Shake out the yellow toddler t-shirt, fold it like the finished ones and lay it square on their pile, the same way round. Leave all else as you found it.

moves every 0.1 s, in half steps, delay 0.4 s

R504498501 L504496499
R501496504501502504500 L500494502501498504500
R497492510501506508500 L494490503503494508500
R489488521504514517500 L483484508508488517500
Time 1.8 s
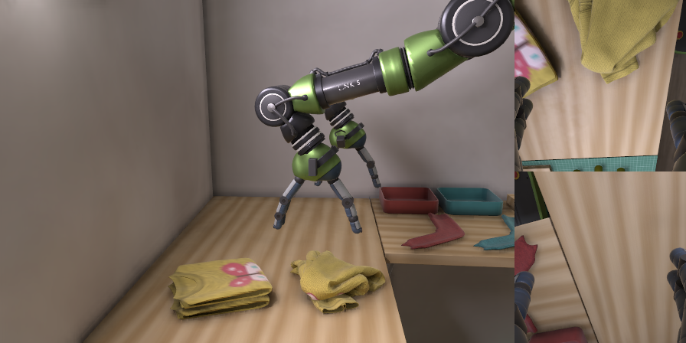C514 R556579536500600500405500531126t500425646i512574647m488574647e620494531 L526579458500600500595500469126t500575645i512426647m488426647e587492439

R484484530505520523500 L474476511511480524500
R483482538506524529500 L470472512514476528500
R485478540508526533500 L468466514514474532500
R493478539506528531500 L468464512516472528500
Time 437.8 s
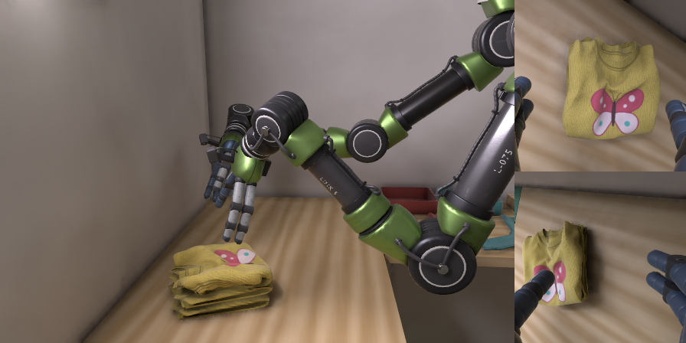C514 R472579521465580451478544587090t500446645i512553646m488553647e571554541 L483576462460591503477487596126t500574645i512427647m488427646e573583426

L504494501
L502498498500500502500
hold
hold
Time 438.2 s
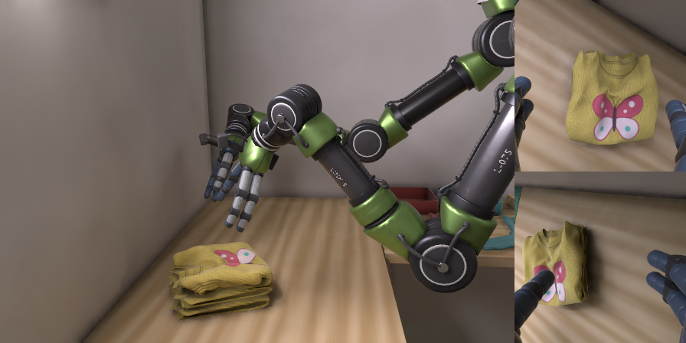C514 R472579522465580451478544587090t500446645i512553646m488553647e571554541 L484572463451587494476493597126t500574645i512427647m488427646e575584428

L496506503501498496500t500496500i500504500m500505500
L487516506503494490500t500489500i500511500m500511501
L474528511504490484500t500492503i500506502m500507502
L466538512505488478500t500499500i500501500m500502500
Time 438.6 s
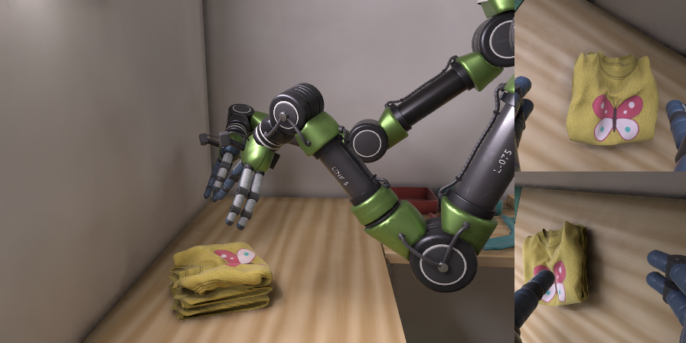C514 R472579521465580451478544587090t500446645i512553646m488553647e571554541 L485571463450586493476493597126t500574645i512427647m488427646e575584428

L462544513507486475500t500498500i500501500m500501500
L462544515508486473500t500485501i500512501m500511501
L464546515508486473500t500500499i500500499m500501499
L464544513508486473500t500501500i500499500m500500499
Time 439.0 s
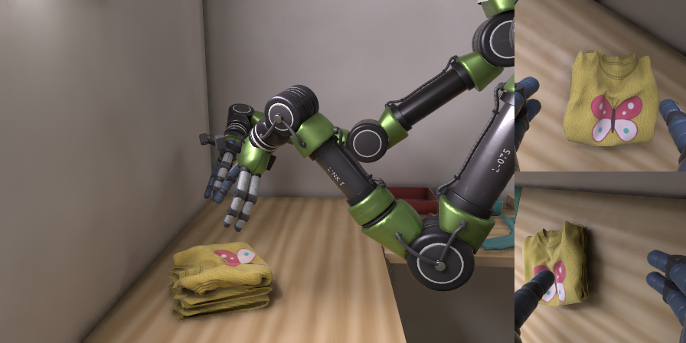C514 R472579522465580451478544587090t500446645i512553646m488553647e571554541 L483573464454588493473493596114t500566646i512435647m488435647e574583429

L468542512508484473500t500490501i500508501m500509501
L470540510508484473500t500501499i500501499m500499500
L475540509508484473500t500495500i500504500m500506501
L479538507508486473500t500507498i500495499m500495499
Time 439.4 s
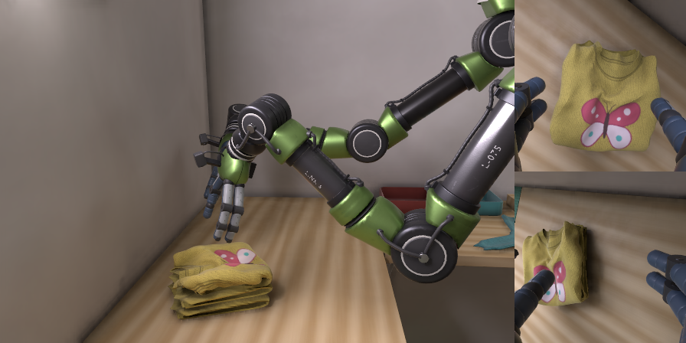C514 R472579522465580451478544587090t500446645i512553646m488553647e571554541 L477581466467594494465494593101t500558647i512440648m488441648e567580430

L485538504508486473500i500497499
L490534503507486475500
L494534501507488481500t500502499
L496532499504492486500
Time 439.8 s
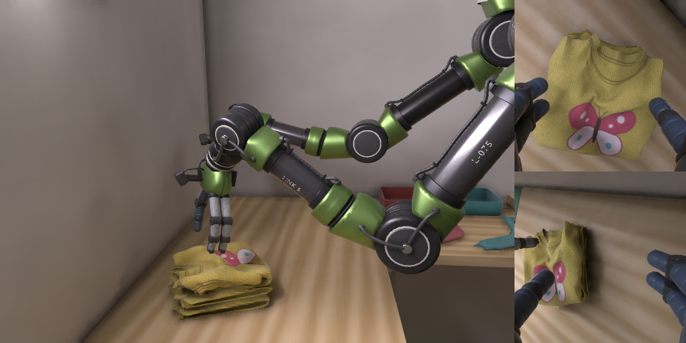C514 R472579522465580451478544587090t500446645i512553646m488553647e571554541 L472588468483598495456497590100t500559647i512441648m488442648e561576432

L500532500
L502530500
L502530500
L502530500
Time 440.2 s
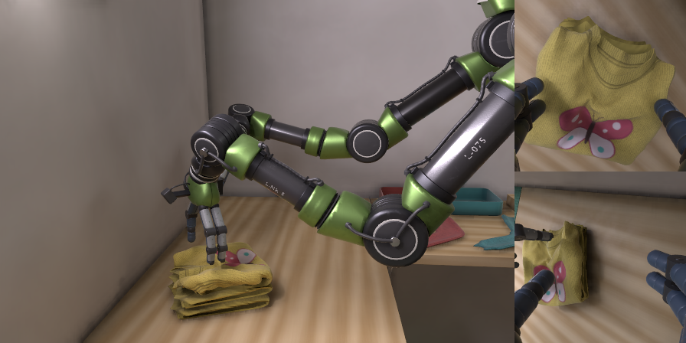C514 R472579522465580451478544587090t500446645i512553646m488553647e571554541 L470594469497600499449500586107t500563646i512439647m488439647e556574432

L502528500
L502524500
L502520498
L502514498
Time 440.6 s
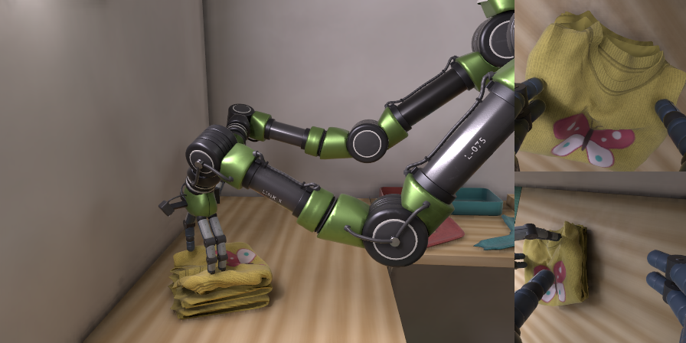C514 R472579521465580451478544587090t500446645i512553646m488553647e571554541 L470599469500600499448501585107t500563645i512438647m488439647e556574431

L502508498
L502504500
hold
hold
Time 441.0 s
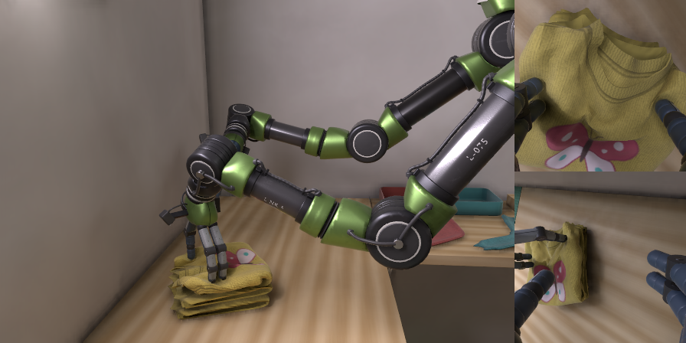C514 R472579521465580451478544587090t500446645i512553646m488553647e571554541 L470603469500600499448501585108t500563645i512438647m488438647e558575431

hold
Lt500505500
Lt500504502
hold
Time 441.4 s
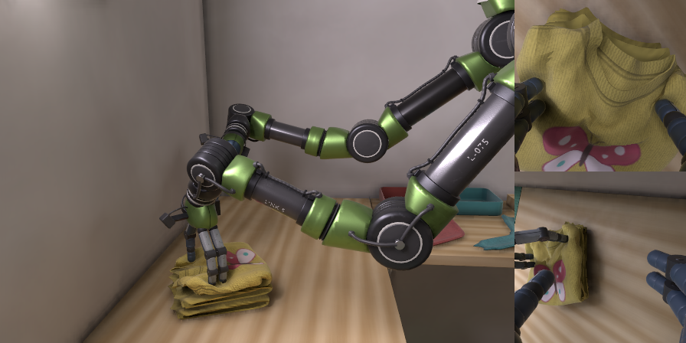C514 R472579522465580451478544587090t500446645i512553646m488553647e571554541 L470604469500600499448501585109t500564645i512438647m488438647e558575431

Lt500505501
Lt500508499
hold
hold
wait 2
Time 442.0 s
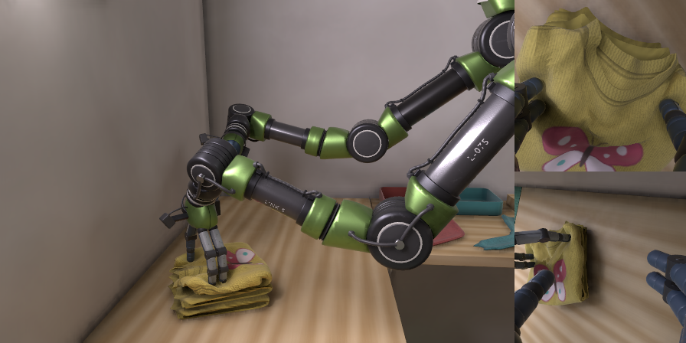C514 R472579521465580451478544587090t500446645i512553646m488553647e571554541 L470604469500600499448501585114t500569647i512438647m488438647e558575431

L502494498
L502488498
L502480500
L502472500
L502466500
L502462500
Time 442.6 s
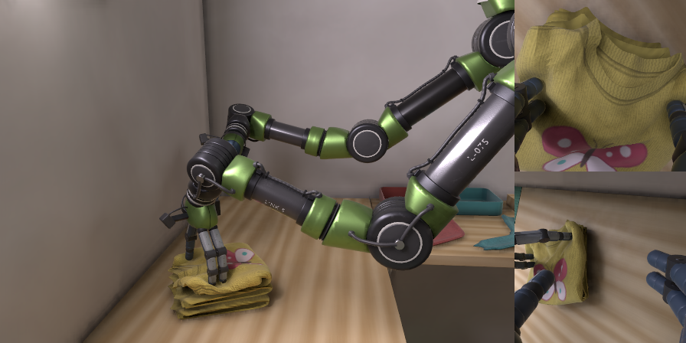C514 R472579521465580451478544587090t500446645i512553646m488553647e571554541 L470604469500600499448501585120t500575646i512438647m488438647e558575431

L502460500
L502458500500502502500
L503458496497508508500
L503456492494514513500
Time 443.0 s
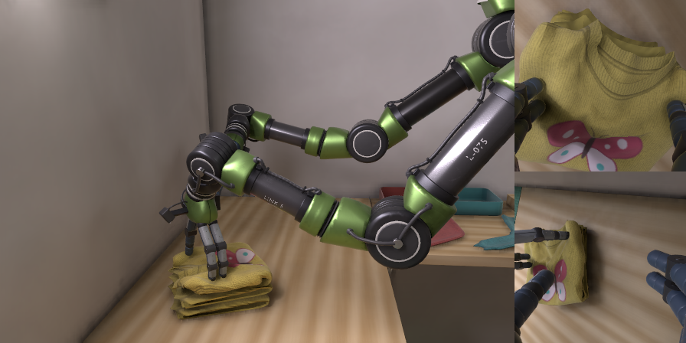C514 R472579521465580451478544587090t500446645i512553646m488553647e571554541 L470601469500600499448501585120t500575646i512438647m488438647e557574431

L504452486491518519500
L505452480489520521500
L505456478489520519500
L505464480492516515500
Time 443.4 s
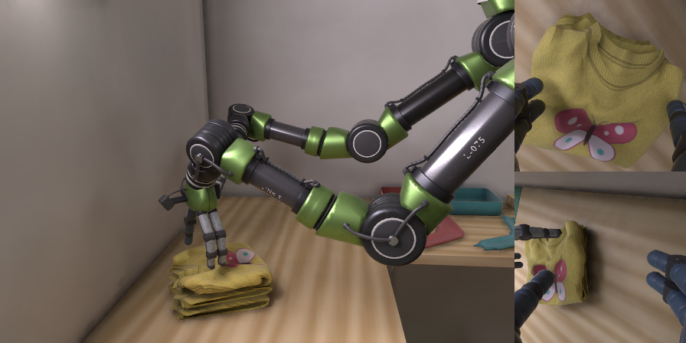C514 R472579521465580451478544587090t500446645i512553646m488553647e571554541 L470595469499600499449500586120t500575646i512438647m488438647e556573432

L502476486495510509500
hold
hold
hold
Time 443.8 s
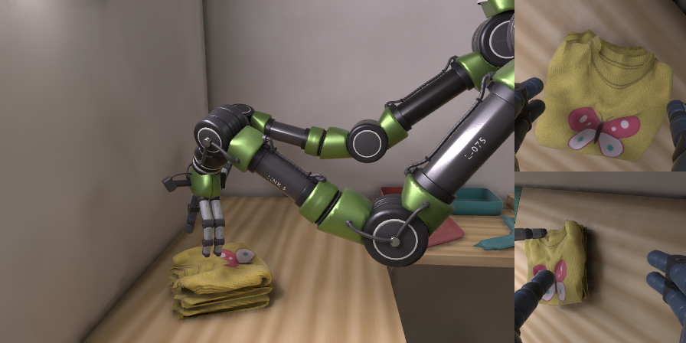C514 R472579521465580451478544587090t500446645i512553646m488553647e571554541 L470588466488599495458500591120t500575646i512438647m488438647e557574432

L502498500
hold
L504498501500500502500t500498500i500489500m500489500
L508494499499502504500t500499500
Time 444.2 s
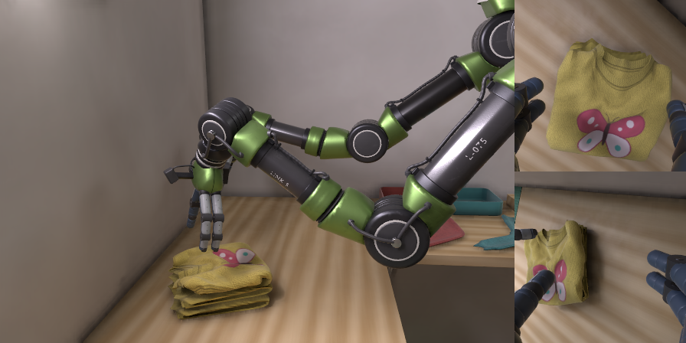C514 R472579521465580451478544587090t500446645i512553646m488553647e571554541 L470585464484598493462500593120t500575646i512438647m488438647e557574431

L516488498499504510500
L525478497498506516500
L533472496497506520500
L539468497497508524500
L541464495497508524500
L543464496497510526500
